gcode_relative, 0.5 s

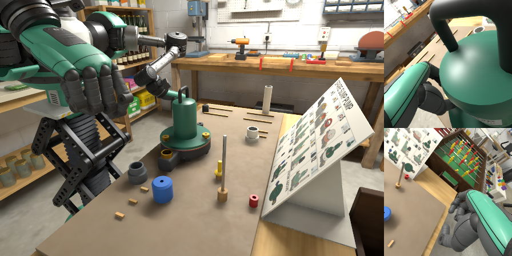R 536 -360 1124, 0 1 -100, 100 7 0, 14, tips 18 26 107, 17 68 108, 7 43 74, -10 41 66, -22 39 60. L 436 113 914, 18 0 -98, -49 -87 -9, 19, tips 15 -27 125, 24 -60 126, 6 -63 127, -10 -40 66, -21 -39 60. Base. Camera 793 -582 1254, -38 82 -43, 91 41 -3

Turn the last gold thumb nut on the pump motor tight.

T1 G91 G1 X0.0 Y0.0 Z0.0 A0.0 B0.0 C0.0 S14.3
T2 G91 G1 X1.2 Y-0.5 Z-0.7 A-0.5 B0.6 C-59.6 S0.0
T2 M100 (thumb) 1.4 -9.1 -1.6
T2 M100 (index) -0.7 0.3 -0.8
T2 M100 (middle) 0.0 4.3 -1.1
T2 M100 (ring) 0.0 0.0 -0.8
T2 M100 (little) -0.3 -0.1 -0.5
